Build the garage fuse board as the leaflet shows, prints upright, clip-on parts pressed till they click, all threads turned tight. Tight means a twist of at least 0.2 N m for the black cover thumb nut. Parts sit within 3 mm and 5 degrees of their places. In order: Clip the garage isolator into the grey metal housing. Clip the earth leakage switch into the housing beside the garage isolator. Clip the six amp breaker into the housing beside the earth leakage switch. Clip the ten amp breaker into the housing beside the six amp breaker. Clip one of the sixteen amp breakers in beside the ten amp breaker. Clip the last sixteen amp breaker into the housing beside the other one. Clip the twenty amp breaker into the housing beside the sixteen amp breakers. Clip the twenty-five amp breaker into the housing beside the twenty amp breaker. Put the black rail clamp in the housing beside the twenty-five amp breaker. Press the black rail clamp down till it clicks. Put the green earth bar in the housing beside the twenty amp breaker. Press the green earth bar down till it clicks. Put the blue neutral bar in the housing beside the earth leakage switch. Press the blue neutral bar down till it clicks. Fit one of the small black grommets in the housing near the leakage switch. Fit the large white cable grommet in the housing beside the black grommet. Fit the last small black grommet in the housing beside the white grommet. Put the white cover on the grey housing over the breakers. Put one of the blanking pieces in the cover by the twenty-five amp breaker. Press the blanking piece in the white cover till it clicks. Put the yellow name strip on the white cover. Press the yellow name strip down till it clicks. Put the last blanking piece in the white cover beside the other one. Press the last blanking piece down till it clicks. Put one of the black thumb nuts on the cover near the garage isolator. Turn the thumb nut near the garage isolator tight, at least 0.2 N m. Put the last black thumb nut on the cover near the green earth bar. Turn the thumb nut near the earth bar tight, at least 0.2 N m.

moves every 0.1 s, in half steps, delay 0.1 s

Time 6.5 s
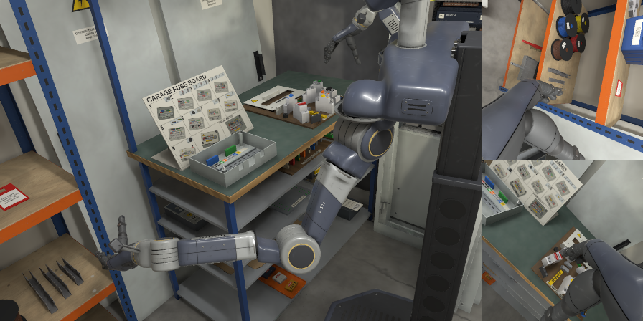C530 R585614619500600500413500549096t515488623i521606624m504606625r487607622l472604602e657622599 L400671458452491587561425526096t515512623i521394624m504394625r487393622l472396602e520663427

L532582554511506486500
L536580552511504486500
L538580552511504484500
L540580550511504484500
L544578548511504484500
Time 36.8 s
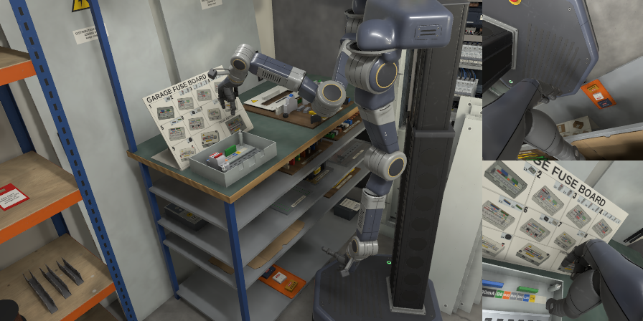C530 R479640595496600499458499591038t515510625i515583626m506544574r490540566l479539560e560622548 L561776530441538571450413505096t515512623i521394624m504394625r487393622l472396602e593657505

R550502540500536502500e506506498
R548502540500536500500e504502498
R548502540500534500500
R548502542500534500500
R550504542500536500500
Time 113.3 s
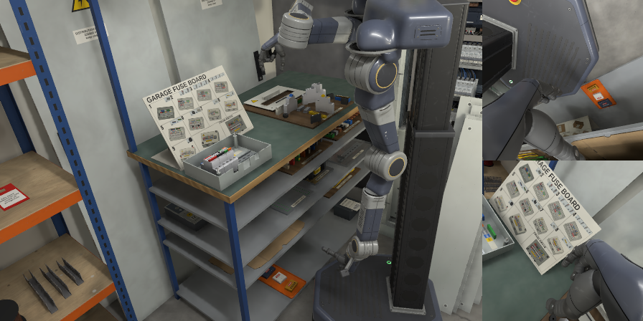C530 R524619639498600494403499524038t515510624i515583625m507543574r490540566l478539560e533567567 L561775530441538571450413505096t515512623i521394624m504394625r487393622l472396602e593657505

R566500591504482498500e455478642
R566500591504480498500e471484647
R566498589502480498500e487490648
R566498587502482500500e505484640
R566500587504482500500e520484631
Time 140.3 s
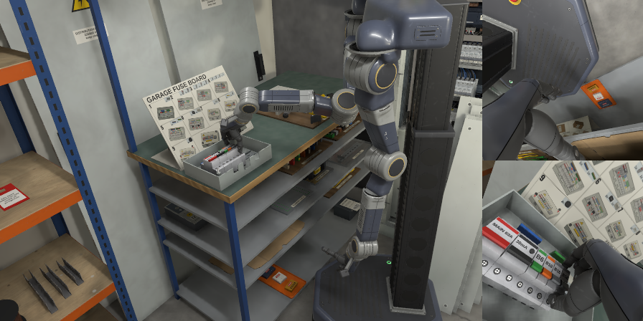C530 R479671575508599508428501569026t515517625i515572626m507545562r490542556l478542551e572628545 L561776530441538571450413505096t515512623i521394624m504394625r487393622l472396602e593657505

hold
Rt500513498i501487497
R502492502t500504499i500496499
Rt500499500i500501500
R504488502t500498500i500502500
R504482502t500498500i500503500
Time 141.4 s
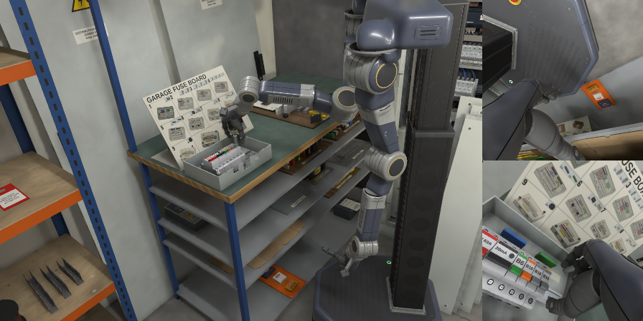C530 R481661580509599507433500575038t515510625i515582626m507544567r490542559l478540554e571626544 L561775530441538571450413505096t515512623i521394624m504394625r487393622l472396602e593657505

R552496589500534500500m500500505r500500503l500500502e498508508
R552498589500536500500m500499504l500499502
R552500587500536500500r500500502l501499503
R552500589500536500500
R554500587500536498500r500499501e479504513
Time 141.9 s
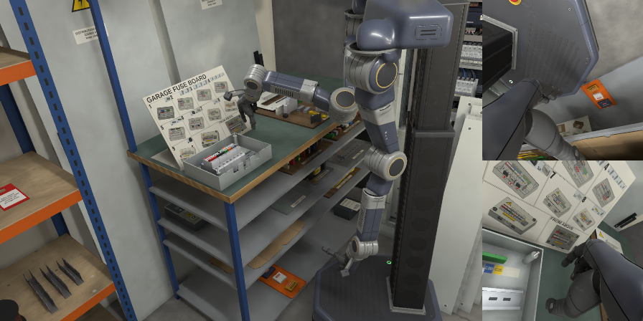C530 R495659602510599504461500592038t516510625i515584626m507543574r490542564l478539559e571628546 L561775530441538571450413505096t515512623i521394624m504394625r487393622l472396602e593657505

R552500587502536498500r500499501e475500513
R552498587502536500500e471500519
R552498587500536500500r500499501e469502523
R552500587500536500500e463500526
R552500587500536500500e461500530
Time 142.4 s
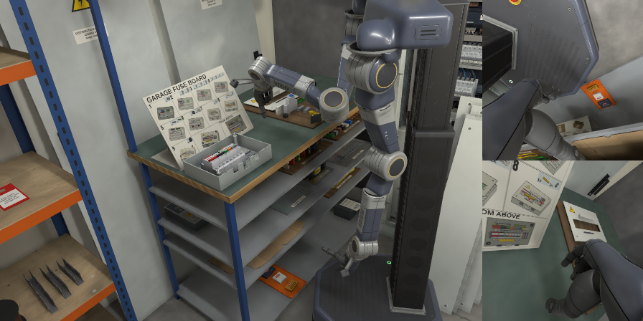C530 R510659626511599500495501600038t516510625i515584626m507543574r490541566l479539560e564628551 L561775530441538572450413505096t515512623i521394624m504394625r487393622l472396602e593657505

R552500587502534500500e456498536
R552500587502534500500
R552498587500536500500
R552498587500536500500
R552500587502536500500e451490560
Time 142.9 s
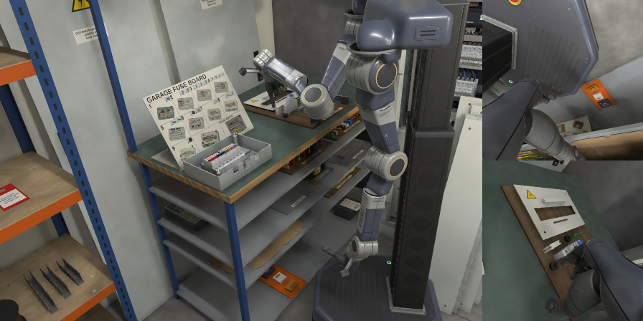C530 R525659653510599496532501595038t516510625i515584626m507543574r490540566l479539560e548627565 L561775530441538571451413505096t515512623i521394624m504394625r487393622l472396602e594657505

R552500585502536500500e453486564
R550500582502534500500e457488572
R548498578502532500500e463488572
R539498562502526502500
R528498543500518502500
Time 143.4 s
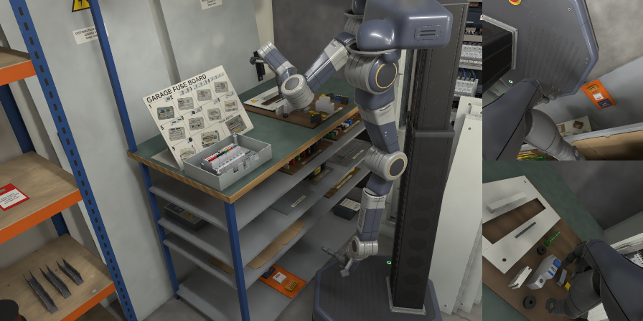C530 R538659674509599493559500581038t516510625i515584626m507543574r490540566l479539560e538624581 L561775530441538571451413505096t515512623i521394624m504394625r487393622l472396602e593657505

R515498521500508500500
hold
hold
hold
hold
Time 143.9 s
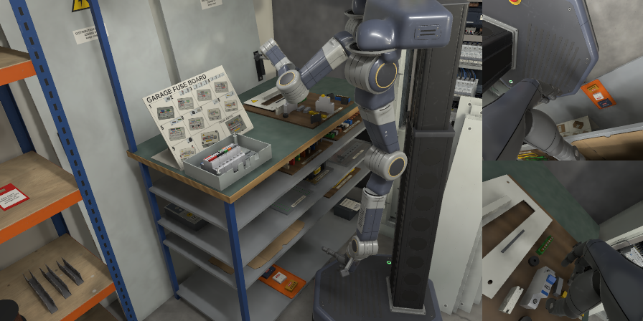C530 R541659679508599493565500576038t516510625i515584626m507543574r490540566l479539560e536623587 L561775531441538571451413505096t515512623i521394624m504394625r487393622l472396602e593657505

R500500498
R500500496
hold
hold
hold
Re492484496
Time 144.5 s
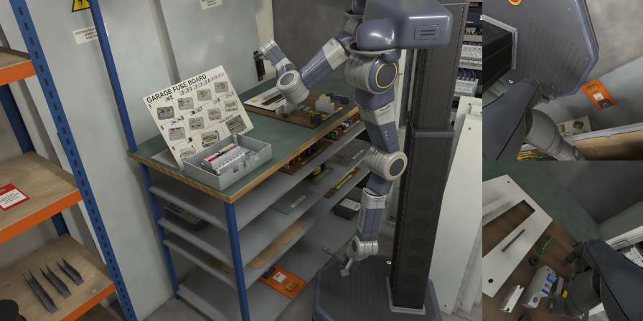C530 R541659679508599493565500576038t516510625i515584626m507543574r490540566l479539560e536623587 L561775531441538571451413505096t515512623i521394624m504394625r487393622l472396602e593657505

Re478456489
Re469434487
Re470432489
Re474430493
Re476426499
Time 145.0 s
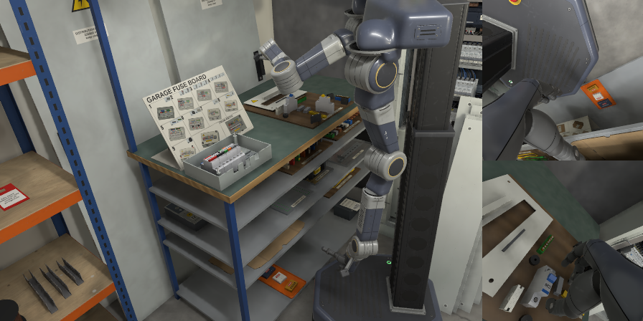C530 R541659679508599493565500576038t516510625i515584626m507543574r490540566l479539560e531611584 L561776530441538571450413505096t515512623i521394624m504394625r487393622l472396602e593657505

Re480426503
Re484428507
Re490446510
hold
hold
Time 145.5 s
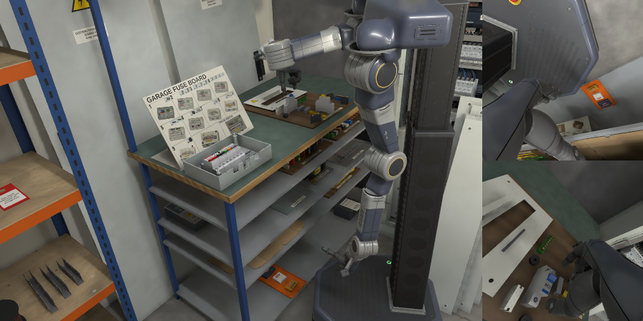C530 R541659679508599493565500576038t516510625i515583626m507543574r490540566l479539560e526592585 L561775531441538571451413505096t515512623i521394624m504394625r487393622l472396602e593657505

hold
R502502500
R502512498e500504502
R502526498e500508504
R502534498
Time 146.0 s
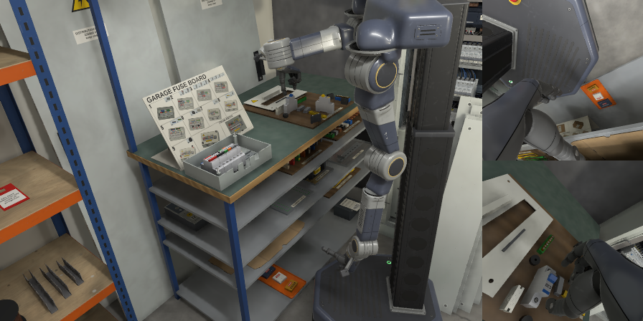C530 R541660679508599493565500576038t516510625i515583626m507543574r490540566l479539560e525592585 L561776530441538571451413505096t515512623i521394624m504394625r487393622l472396602e593657505

R502538498502502500500
R502534498
R502526498
R502514498
hold
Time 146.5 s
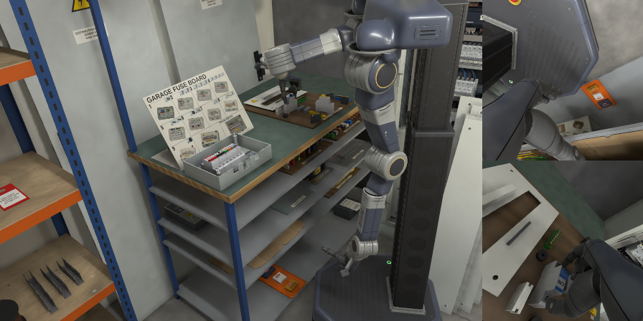C530 R541670679508599494566499575038t516510625i515583626m507543574r490540566l479539560e526598586 L561775531441538571450413505096t515512623i521394624m504394625r487393622l472396602e594657505

R502498500
hold
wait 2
Rt500504500i500496500
hold
Rt499504500i499496500
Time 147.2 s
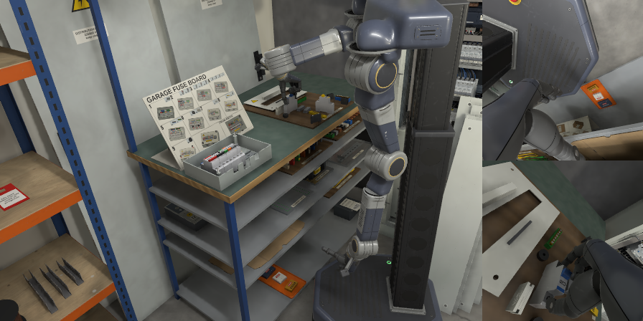C530 R541670679508599494566500575035t516512625i515581626m507543574r490540566l479539560e526598586 L561775531441538571450413505096t515512623i521394624m504394625r487393622l472396602e594657505

Rt499503500i499495500
Rt500503500i500495500
Rt500503500i500494500
Rt500504500i500494500
Rt500505500i500498500
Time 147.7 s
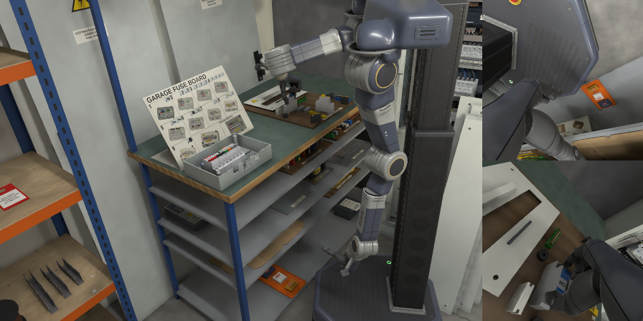C530 R541670679508599494566500575027t515516625i515574626m507543574r490540566l479539560e526598586 L561775531441538571451413505096t515512623i521394624m504394625r487393622l472396602e594657505

Rt500504499i501495499
Rt501510498i502489497m500500498r500501498l500501498
Rt501515497i502483496m500500497r500500497l501500497
Rt501516497m500500497r500500497l501500497
Rt501517497i502484497m500500497r500500497l501500497
Rm500500497r500500497e504516498
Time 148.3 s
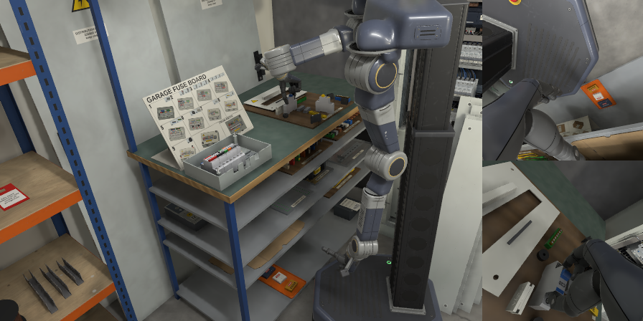C530 R541670679508599494566500575025t515518624i515572625m507543571r490540563l479539557e526598586 L561775531441538571451413505096t515512623i521394624m504394625r487393622l472396602e594657505

Rm500500497r500500497l500500498e510536492
Ri501484496m500500497r500500497l500500498
R500494498e504512496
R500482498m500500497r500501497l500501498
R504462498
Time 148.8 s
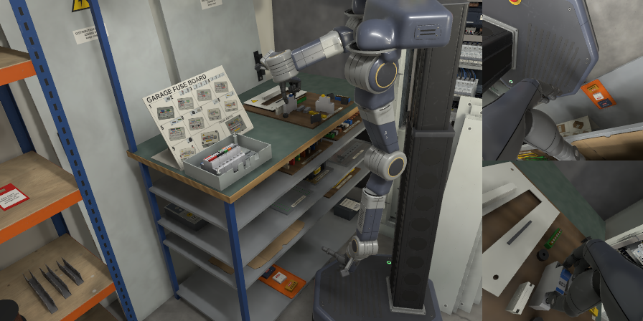C530 R541670679508599494566500575025t515518624i515572625m507543567r490540559l479539554e528603585 L561775531441538571450413505096t515512623i521394624m504394625r487393622l472396602e593657505

R502440498
R500420498500498500500m500501498r500501499l500501499e492458492
R498416494500492500500e495452484
R495430484500480500500e501458468
R489450475500470500500m500501499r499501499l500501499e508468456
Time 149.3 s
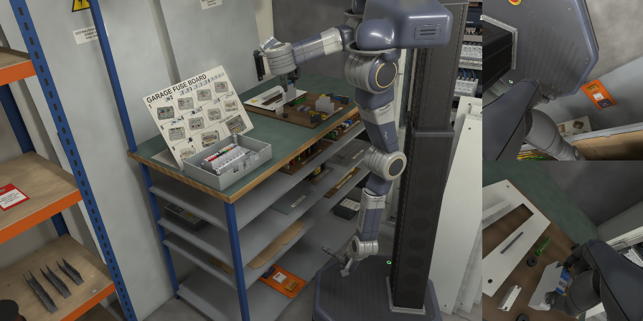C530 R541653678508599494564500577025t515518624i515572625m507544563r490542557l478541552e527595582 L561775531441538572451413505096t515512623i521394624m504394625r487393622l472396602e593656505

R487468471500466500500e512476453
R485482471500464500500e514478453
R485492471500464500500e514476459
R487496471500464500500 Le502500502
R487498471500464500500
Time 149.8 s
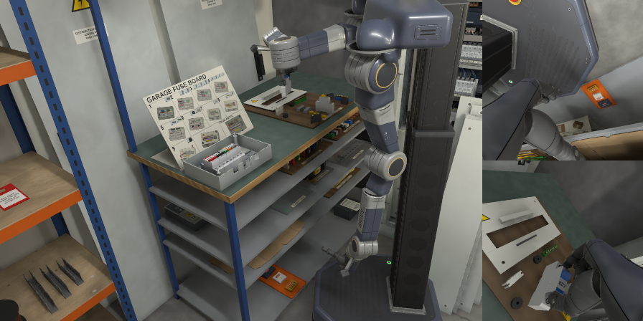C530 R537645671510599497536500593026t515518624i515572625m507545562r490542556l478542551e530587570 L561776530441538571450413505096t515512623i521394624m504394625r487393622l472396602e594657505

R487498471500464500500
R485500471500464500500
R485498471500464500500
R487498473500466500500
R487500473500464502500e515464481
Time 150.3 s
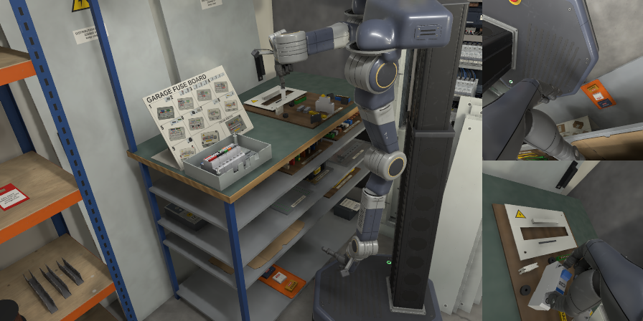C530 R532645664511599500502500600026t515518624i515572625m507545562r490542556l478542551e535581561 L561776530441538571450413505096t515512623i521394624m504394625r487393622l472396602e593657505

R485500471500464502500e515458487
R487498471500464500500
R487496471500464500500
R487498471500464500500
R487500471500464500500
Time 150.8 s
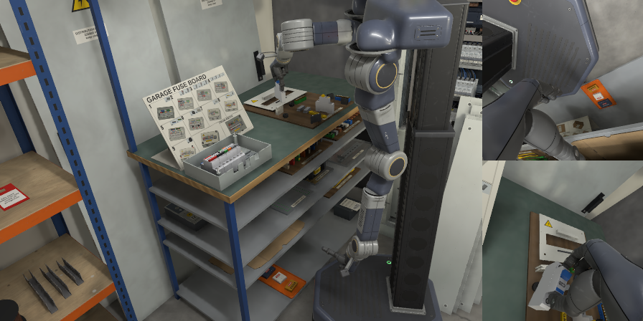C530 R527645655509600504465499593026t515518624i515572625m507545562r490542556l478542551e539571556 L561775531441538571451413505096t515512623i521394624m504394625r487393622l472396602e594657505

R487500471498464500500
R487498473500464500500e506500492
R487498473500464500500
R487500471500464500500
R487498473500462500500
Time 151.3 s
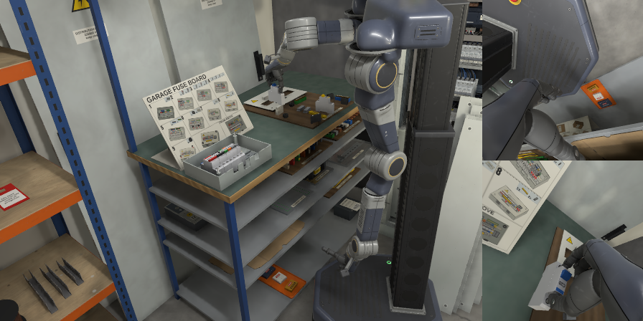C530 R523645648508600506438500578026t515518624i515572625m507545562r490542556l478542551e541571553 L561775531441538571450413505096t515512623i521394624m504394625r487393622l472396602e593657505

R487498473500462500500
R487498473500464500500e500510498
R487498471500464500500e500506500
R487498471498464500500e496508504
R487500473498464500500e494508502
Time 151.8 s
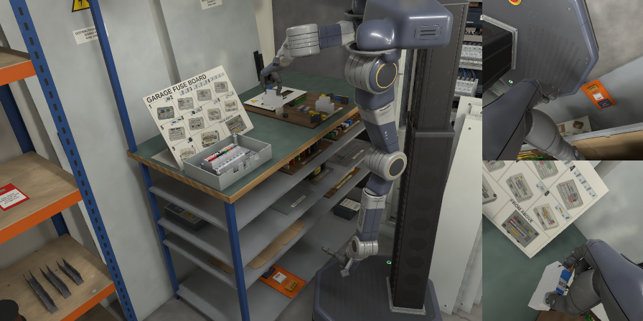C530 R519645641505599509414500551026t515518624i515572625m507545562r490542556l478542551e542575552 L561776530441538571450413505096t515512623i521394624m504394625r487393622l472396602e593657505

R487500473500464502500e494508508
R487498473500464502500e494506508
R487498473500466500500e494504506 Le504500500
R487500473500466500500e494506510
R489498473498464500500e492504510 Le504500502
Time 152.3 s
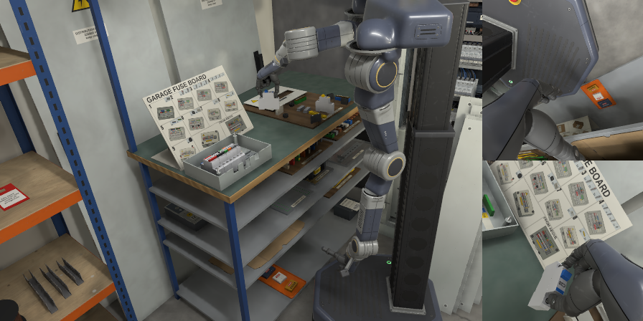C530 R514645633501599510402499519026t515518624i515572625m507545562r490542556l478542551e540577553 L561776530441538571451413505096t515512623i521394624m504394625r487393622l472396602e593656505

R489498471498464500500e491504512
R487498473500464500500e494504510
R487498473500464500500e494504508
R487500473500464500500e494504508
R487498473500464500500
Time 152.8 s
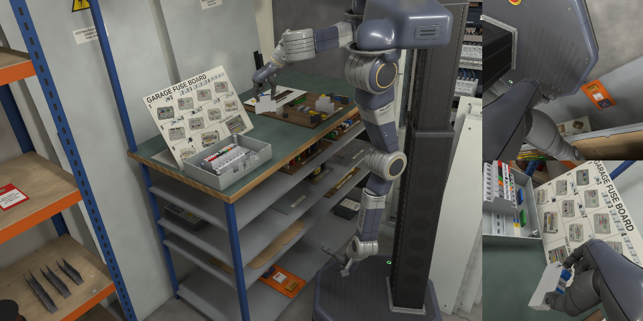C530 R510645626498599510401500484026t515518624i515572625m507545562r490542556l478542551e539579555 L561776530441538571450413505096t515512623i521394624m504394625r487393622l472396602e593657505

R487498473498464500500
R487498473498466502500
R487498473500466502500
R487498473500464500500e494502510
R487500473500464500500e494492510
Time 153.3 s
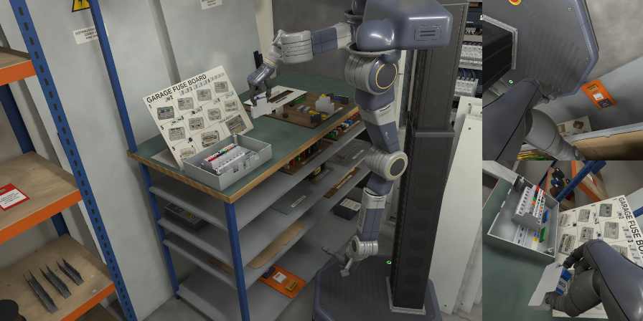C530 R506645618494599509412499452026t515518624i515572625m507545562r490542556l478542551e537581557 L561775531441538571450413505096t515512623i521394624m504394625r487393622l472396602e594657505

R487500471500464500500e496488508
R487498473498464500500e494494510
R487496473498464500500e494502510
R487498473500464500500e496506506
R487500473500464500500e498506502
